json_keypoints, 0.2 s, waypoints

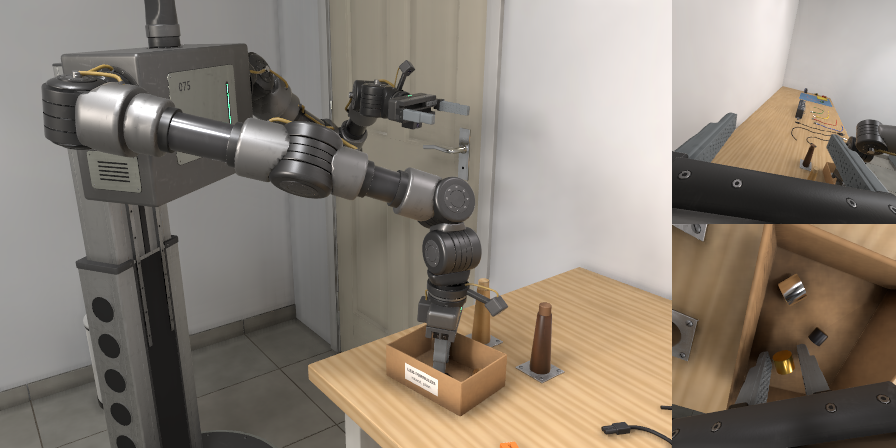R 633 -91 18, -6 -1 -100, 9 -100 0, 32. L 546 277 388, 91 -40 -7, -41 -91 -3, 110. Camera 840 -994 586, -38 87 -32, 92 39 -3
{"right": {"points": [639.8, -89.9, 138.0, 630.8, -64.8, 18.2, 635.5, -117.0, 18.3]}, "left": {"points": [437.0, 325.3, 396.5, 520.1, 217.5, 386.3, 572.9, 336.2, 389.8]}}

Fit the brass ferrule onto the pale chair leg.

{"right": {"points": [639.8, -89.1, 138.5, 632.2, -78.5, 18.6, 634.3, -101.6, 18.7]}, "left": {"points": [436.8, 325.0, 396.7, 519.9, 217.2, 386.5, 572.7, 336.0, 390.0]}}
